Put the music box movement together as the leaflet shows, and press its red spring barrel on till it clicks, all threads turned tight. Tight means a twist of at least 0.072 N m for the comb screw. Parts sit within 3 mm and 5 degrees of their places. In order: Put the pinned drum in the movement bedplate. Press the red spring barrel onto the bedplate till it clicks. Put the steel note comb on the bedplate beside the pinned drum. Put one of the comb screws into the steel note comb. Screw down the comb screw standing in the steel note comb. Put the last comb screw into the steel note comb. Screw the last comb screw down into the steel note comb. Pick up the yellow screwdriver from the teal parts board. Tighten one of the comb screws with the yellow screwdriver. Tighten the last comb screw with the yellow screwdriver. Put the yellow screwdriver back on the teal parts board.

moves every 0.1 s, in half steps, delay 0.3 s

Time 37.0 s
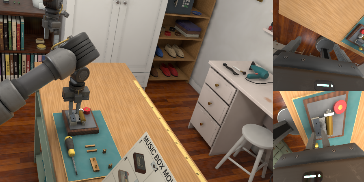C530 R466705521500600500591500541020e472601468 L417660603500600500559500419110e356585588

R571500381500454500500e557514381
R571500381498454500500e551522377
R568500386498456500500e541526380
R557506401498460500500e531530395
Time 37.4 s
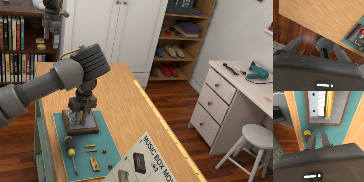C530 R479705500500600501576499565020e486604443 L417660603500600500559500419110e356585589

R549514421500466500500e521528418
R534526443500476500500e518536444
R524536460498484500500e518544464
R512540479498492500500
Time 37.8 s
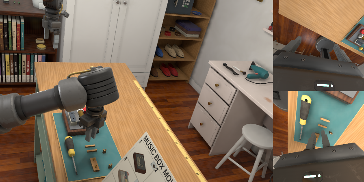C530 R492705479500600500554500584020e493609421 L417660603500600500559500419110e356585589

R505534494
R500522500
hold
hold
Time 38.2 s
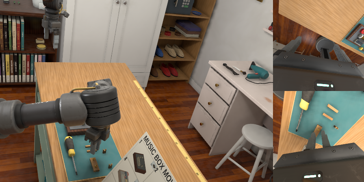C530 R496712472500600500545500589020e496616416 L417660603500600500559500419110e356585588

R500500500
hold
hold
hold
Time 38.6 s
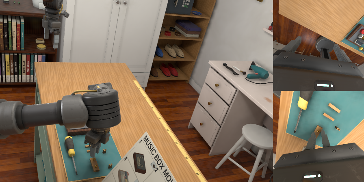C530 R497714471500600500545500589020e496618417 L417660603500600500559500419110e356585588

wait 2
R500514498
R500528498
R498534498
R500528500
R500516500
